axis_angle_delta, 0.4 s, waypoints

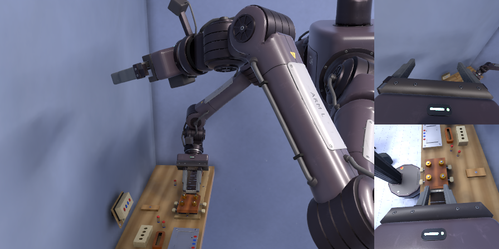R 472 -367 901, -1 70 -71, 100 2 0, 35. L 473 194 1429, 80 -53 -29, -54 -84 5, 110. Base. Camera 260 1003 1592, 15 -94 -31, -99 -15 -3

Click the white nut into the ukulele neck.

right position: -0.1 0.0 -0.7; rotation: -0.95 -0.30 -0.11 0.2; gripper: 0.0
left position: 0.0 0.0 0.0; rotation: -0.41 -0.89 -0.22 0.1
base: 0.0 0.0 0.0
